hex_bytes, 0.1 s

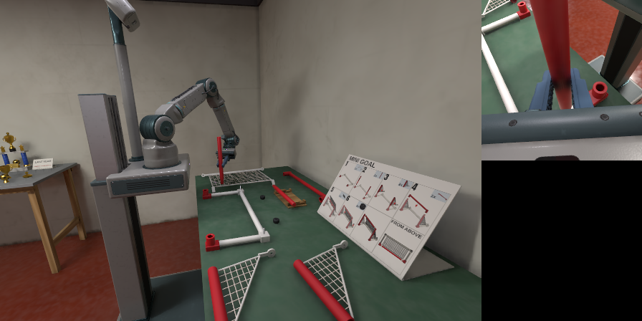R -125 308 1157, -28 48 -83, -94 1 33, 20. Base. Camera 492, -1 24 97, 100 4 0

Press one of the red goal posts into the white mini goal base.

82C893862800800800FCF800800800
